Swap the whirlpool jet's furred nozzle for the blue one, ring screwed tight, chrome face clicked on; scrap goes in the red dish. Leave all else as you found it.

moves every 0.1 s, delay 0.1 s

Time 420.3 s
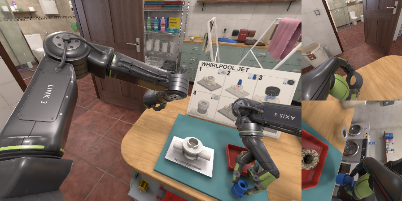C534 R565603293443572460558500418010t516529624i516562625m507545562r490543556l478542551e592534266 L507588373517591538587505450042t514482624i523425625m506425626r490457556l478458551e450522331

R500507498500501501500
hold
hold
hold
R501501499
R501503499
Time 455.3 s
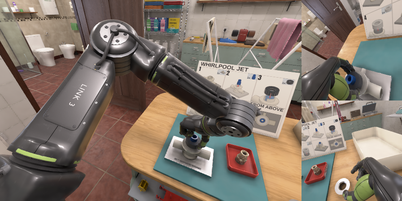C534 R611600272453567558578500563032t515514624i515579625m507543574r490540566l479539559e611551155 L538595329500600500539500408043t515483624i524425625m506424625r490460564l479461558e481516324

Rt500492501i502510501m499502516 Lt504463488i497520495m500521493r500500497
Rt500483501i505517501m498517537 Lr500500497l500500498
Rt500478499i506518500m500549546 Lt504463488r500500497l500500498
Rt500483498i506515498m501557532
Ri504509498m502539511 Lr500499498l500499498
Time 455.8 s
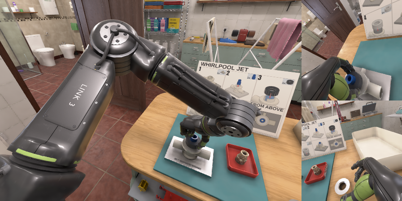C534 R611600272453567558578500563068t515497625i520597626m504562615r490540566l479539559e611551155 L538595329500600500538500408042t515482624i524426625m506424625r490460560l479461554e481516324

Rm501519500
hold
Lr499499498l500499499
hold
Rt500509501i500495501m500490500 L499499499500506500500
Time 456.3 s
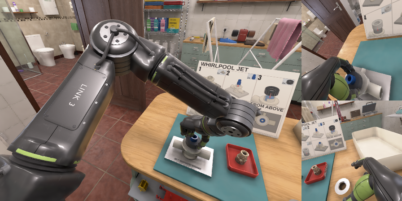C534 R611600272453567558578500563096t515488623i524605625m506606625r490540566l479539559e611551155 L538595329500600500538500408042t515482624i524426625m506424625r490459557l479460552e481516324

L499499499500517500500r500498499l500499499
Rt500508501i500497500m500495500 L499499499500530500500
Rt500503500m500498500 L499499500501542500500
L499499500501549500500e457503511
Ri501507498m500499500 L499499500500552500500
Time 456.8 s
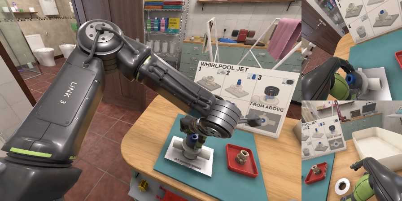C534 R611600272453567558578500563083t515498624i523595627m506597625r490540566l479539559e611551155 L538596329500600500496500400042t515482624i524426625m506425625r490457556l478458551e471516328

Rt500506501i500505499m500497500r500500499 L499499500500551500500e451512510
Rt500499500i500504498m500499500r500499500 L498499500500549500500
Rt500498500i500501499r500500501 L499499500501545500500e464510503
Ri500498499m500501500 L499499500500539499500e475505500
Rt500499500i500496500 L499499500500535500500t502462487m500519494
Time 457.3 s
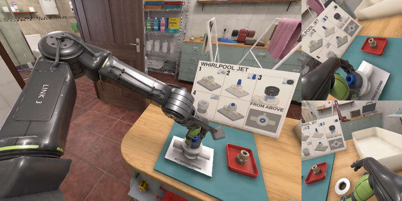C534 R611600272453567558578500563083t515499625i523599626m506595625r490540566l479539559e611551154 L538595328499600500417499445042t516483624i524426625m506425625r490457556l478458551e447522332

Rt500504500i501500500m500499500r500500499 L499499500500534499500
Rt501500500i500498500m500501500 L499499501500533499500e487532510
Rt500499500 L499499501500533499500e492543513
Ri500498500m500501500 L499499501500534500500e500546513
L499499501501538500500e510548512
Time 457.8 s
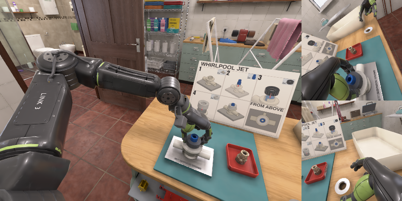C534 R611599272453567558578500563081t515499625i523595626m506596625r490540566l479539559e611551155 L538595328500600500400500506042t515483624i524426625m506425625r490457556l478458551e440534336

L499499501500543500500
L499500501500547500500
L500500501500551500500
L500499501500552501500
L500500501500553501500t500462488i498520495e551503498
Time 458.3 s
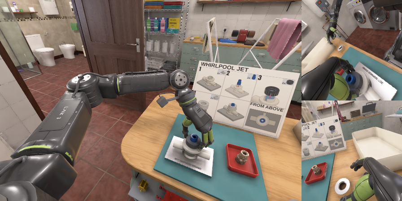C534 R611600272453567558578500563082t515498625i524595626m506596625r490540566l479539559e611551155 L538596329500600500437500578042t516482624i524425625m507425625r490457556l478458551e452552340

L500500500500554501500e552495494
L499500500501553501500
L500500500501553501500e547493488
L500500500501553501500e543479485
L500500500501553501500e537468482
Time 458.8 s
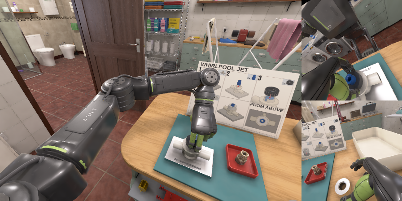C534 R611600272453567558578500563082t515498625i524595626m506596625r490540566l479539559e611551155 L538596329501600500531500595042t515482624i525426625m507424625r490457556l478458551e478551337

L500499499501552501500e531467481
L500499499501545501500e522474484
L500499499501534501500t501466491i497518496m499518495e514484489
L500499499501520501500t500484497i498508499m500509498
Lt500501500i500499500m501500500
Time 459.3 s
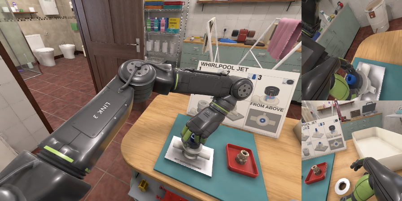C534 R611600272453567558578500563082t515498625i524595626m506596625r490540566l479539559e611551155 L538596329500600499592500539042t515482624i525426625m507424626r490457556l478458551e491537329

L499500499501493500500t500502500i500498500m500498500e501497499
L499500499501481500500t499504500i500496500m500496500
L499499500501467500500t500508500i499493500m499493500r500501502l500501501
L498499500500455500500t500506500i499493500r500502506l501502505e485504509
L498499500500450500500t500502500i499497500m499498499r500501504l500501504
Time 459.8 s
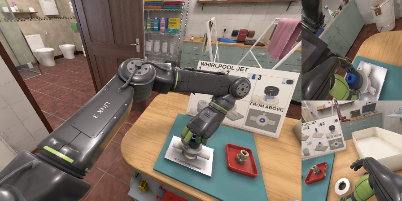C534 R611600272453567558578500563082t515498625i524595626m506596625r490540566l479539559e611551155 L538596329500600500581500558053t515487624i525420626m507419626r490457556l478458551e489537330

L498498500500448500500i499501500m500501499r500503504l501502504e468499512
L497499500500447500500r500502504l501502503
L497499500500447500500t500499500m500501500l501501503e453504513
L498498499500447499500r500500502
L498498499500447499500r500500502l500500501e450492504
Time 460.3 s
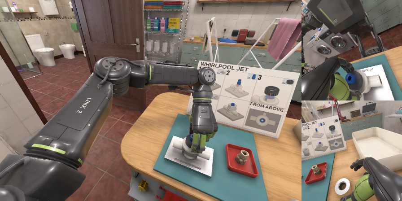C534 R611600272453567558578500563082t515498625i524595626m506596625r490540566l479539559e611551154 L538596329499600500496500600057t515489624i524417626m506417625r490461564l479462557e470538336

L498498499500448499500l500500501
L499499499500448499500r500499501l500500501e459481494
L499499499500450499500r500499501
L498499499500452499500e480461483
L498499499500460499500
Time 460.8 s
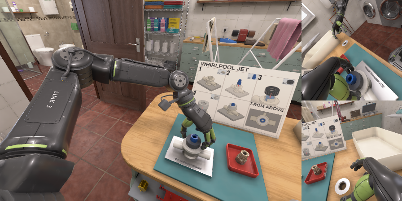C534 R611600272453567558578500563082t515498625i524595626m506596625r490540566l479539559e611551154 L539596329499600500414499551056t515489624i524418626m506418625r490460566l479461559e448529335

L499498498501472499500
L499499499501480500500
L499500500500483500500
L499500500500483500500e517470478
L498499500500483500500e515477481
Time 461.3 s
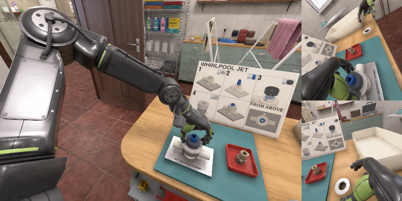C534 R611600272453567558578500563082t515498625i524595626m506596625r490540566l479539559e611551155 L539596329500600500400500499056t515489624i524418626m506418625r490460566l479461559e449509325

L498499499500483500500e509487489
L498499500500482500500e507491493
L499499500500481500500e507493494
L500499500500481500500e505499498
L500499500500481500500e501505504
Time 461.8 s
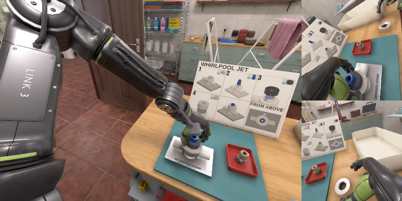C534 R611600272453567558578500563082t515498625i524595626m506596625r490540566l479539559e611551155 L538596329500600500406499466056t515489624i524418626m506418625r490460566l479461559e455501318

L499499501500481500500e500509508
L499499501500471500500e504515514
L499499501500457499500e515522518
R497505503 L500499500500450499500e532514509
R495512506500499500500 L500500499500448500500
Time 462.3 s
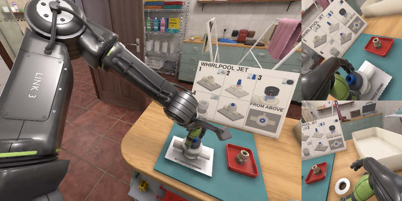C534 R611600272453567558578500563082t515498625i524595626m506596625r490540566l479539559e611551155 L538596329500600500436500423056t515489624i524418626m506418625r490460566l479461559e457508324

R493518509 L499500499500447501500
R491522511 L499499499500447500500t500498500i500502500m500502500e544509494
R489522512 L499499499500455500500t500495500i500505500m500505500e531522505
R488521513 L497500500499467501500i500505500e521523508
R489515512 L497500500499481501500t500495500i500505500m500505500
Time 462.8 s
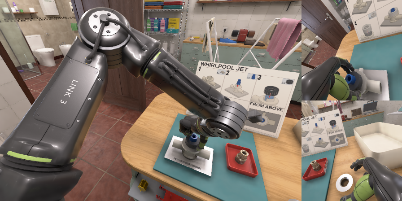C534 R607610277453567557577500564082t515498625i524595626m506596625r490540566l479539559e615556162 L538595329501600501526500403052t515487624i524420626m506420625r490460566l479461559e478513323

R491509509 Lt500496500i500505500m500499500
R494505504 Lt500501500i500502500
R497501501 Lt501490499i499505499m500505499r500500499
Lt502476495i499513497m500513497r500500497l501499498
Lt503463489i498520495m499519494
